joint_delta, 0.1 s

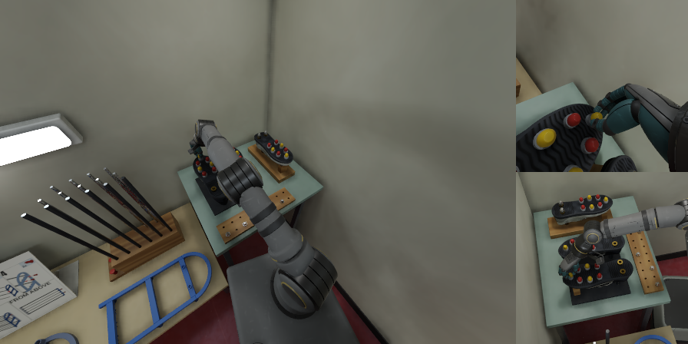R joints -28 52 -24 55 37 42 -30, 658 205 943, 0 0 -100, 89 46 0, 10, tips 13 29 104, 19 51 105, 5 52 105. Torso joints 519. Base. Camera 15 134 1489, 63 -21 -75, -32 -95 0

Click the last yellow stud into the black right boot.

R500502502504501494498490t500512496i499494498m500495498
